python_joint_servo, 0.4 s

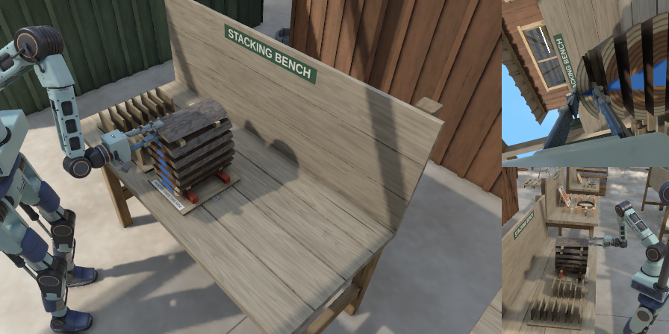R joints 7 52 -26 122 124 100 -72, 589 -38 317, 82 57 -5, -4 -2 -100, 27. Torso joints 450. Base. Camera 747 -1116 1144, 11 72 -69, 99 -14 1
arm.servo_j([0.128, 0.909, -0.455, 2.135, 2.164, 1.745, -1.254])
arm.gripper.move(0.027)
torso.move(0.450)
base.move(0.000, 0.000, 0.000)

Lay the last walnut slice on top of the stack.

arm.servo_j([0.191, 0.951, -0.382, 2.117, 2.158, 1.764, -1.308])
arm.gripper.move(0.000)
